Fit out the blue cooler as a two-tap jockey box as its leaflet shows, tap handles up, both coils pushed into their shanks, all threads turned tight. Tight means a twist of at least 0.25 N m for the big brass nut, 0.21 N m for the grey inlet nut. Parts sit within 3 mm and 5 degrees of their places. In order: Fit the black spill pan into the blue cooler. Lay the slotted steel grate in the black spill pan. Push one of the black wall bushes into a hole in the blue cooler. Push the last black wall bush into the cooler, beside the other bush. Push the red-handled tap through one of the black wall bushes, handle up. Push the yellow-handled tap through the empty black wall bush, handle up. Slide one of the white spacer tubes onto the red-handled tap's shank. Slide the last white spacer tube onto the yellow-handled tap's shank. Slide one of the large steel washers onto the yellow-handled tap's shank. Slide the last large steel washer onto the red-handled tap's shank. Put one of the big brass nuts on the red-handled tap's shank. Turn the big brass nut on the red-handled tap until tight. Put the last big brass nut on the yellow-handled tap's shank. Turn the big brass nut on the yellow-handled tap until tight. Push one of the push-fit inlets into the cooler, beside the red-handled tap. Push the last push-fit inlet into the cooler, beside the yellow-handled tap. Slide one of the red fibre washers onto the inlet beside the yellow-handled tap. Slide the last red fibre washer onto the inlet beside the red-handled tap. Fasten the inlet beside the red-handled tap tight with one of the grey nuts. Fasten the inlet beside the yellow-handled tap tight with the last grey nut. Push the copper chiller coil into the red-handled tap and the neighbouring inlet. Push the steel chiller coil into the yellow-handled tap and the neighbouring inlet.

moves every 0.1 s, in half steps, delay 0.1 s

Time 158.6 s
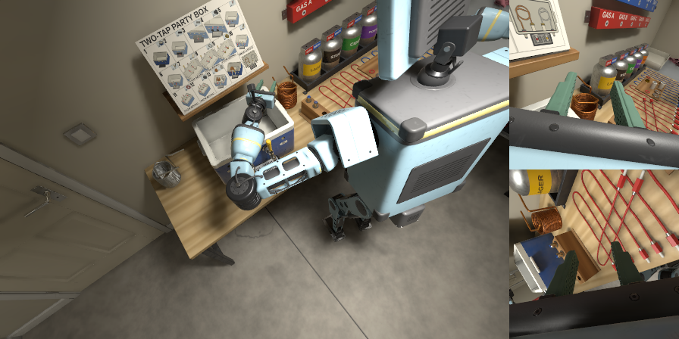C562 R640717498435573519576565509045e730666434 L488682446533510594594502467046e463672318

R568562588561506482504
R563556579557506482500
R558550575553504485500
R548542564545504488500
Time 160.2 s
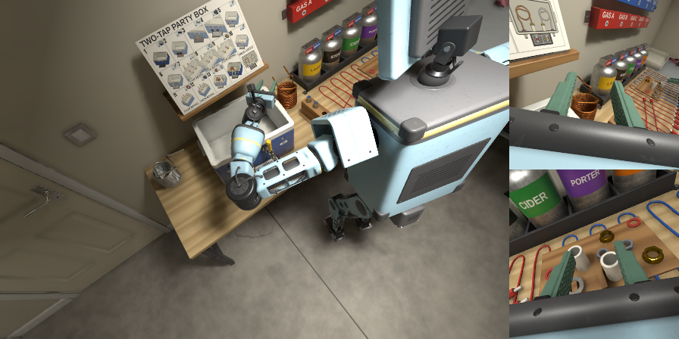C562 R673747541457532585590505543053e721703427 L488682446533510594594502467046e463672318

R513510515512502497500
hold
hold
hold
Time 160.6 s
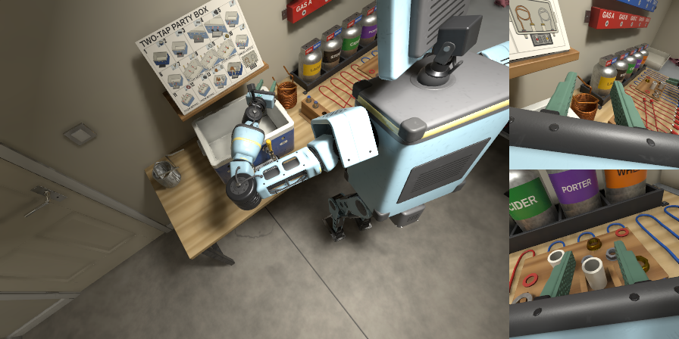C562 R676749544459526587591500542053e719707427 L488682446533510594594502467046e463672318

hold
R485520509
R471538515500498500496
R475546515e465520524
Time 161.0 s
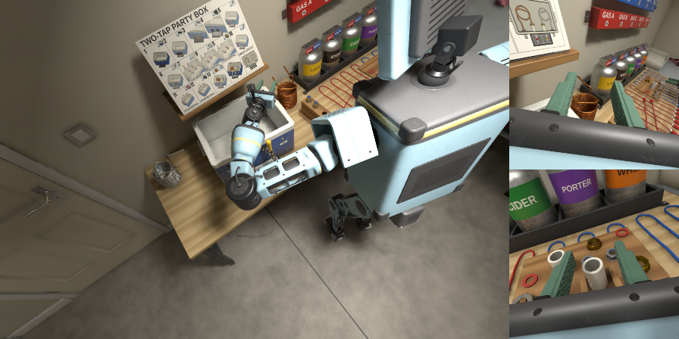C562 R673753545458526587590500543049e715710429 L488682446532510594594502467046e463672318

R490540513500500500497e473512521
R497536507e479508517
R498528505e483506514
R498516504e490502508
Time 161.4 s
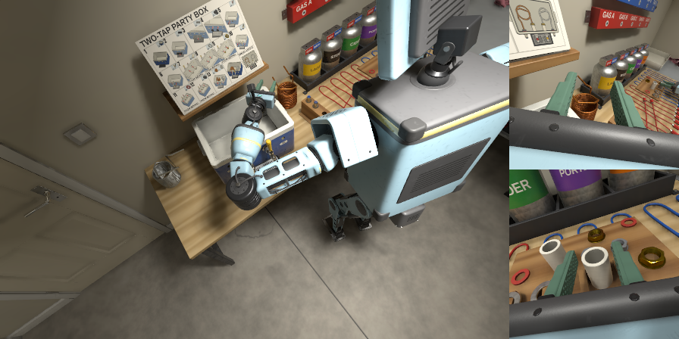C562 R671760547458526587590500543046e710712433 L488682446532510594594502467046e463672318

Re497500503
hold
R501502498500500500460
R501500498500500500460
